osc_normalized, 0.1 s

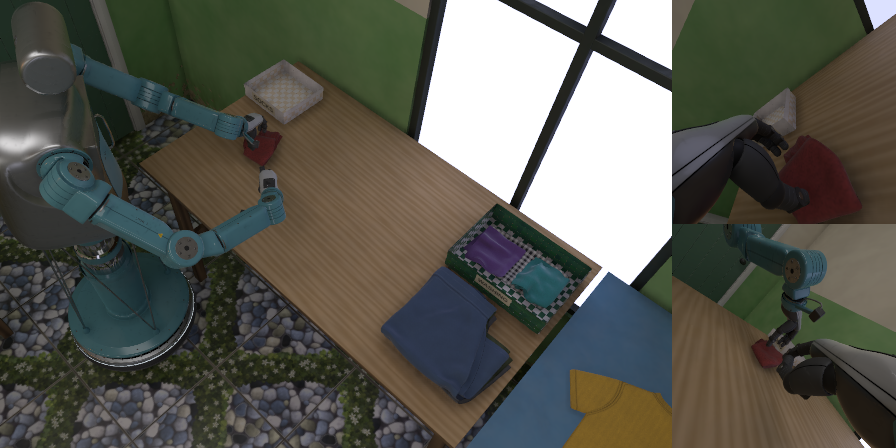R 556 -113 72, 12 42 -90, 24 87 44, 0, tips 33 78 94, 29 110 122, 6 40 64. L 585 105 69, 11 12 -99, -67 -73 -17, 62, tips 15 -8 124, 21 -85 126, 4 -86 125. Base. Camera 304 -1265 1538, 22 53 -82, 94 -35 3

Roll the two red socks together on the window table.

[0.000, 0.000, 0.000, 0.000, 0.000, 0.000, 1.00, 0.000, 0.000, 0.000, 0.000, 0.000, 0.000, 0.000, 0.000, 0.000, 0.001, 0.006, -0.032, -0.014, 0.014, 0.032, -0.25, 0.000, -0.007, 0.000, 0.000, 0.000, 0.000, 0.000, 0.000, 0.000, 0.000, 0.000, 0.000]
